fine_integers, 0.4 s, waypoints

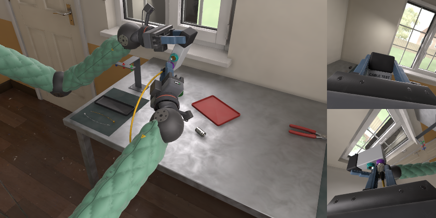R 845 50 1204, 15 96 23, -46 28 -85, 20. L 911 85 1290, 78 -60 17, -61 -79 7, 60. Camera 732 -643 1578, 12 79 -60, 99 -15 0
84543,4954,120446,-12660,4400,3062,1971,91102,8542,129049,16612,-4962,19310,5984

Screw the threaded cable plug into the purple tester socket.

84540,4928,120286,-10394,6301,4714,0,91039,8602,129057,16610,-4913,19266,4976
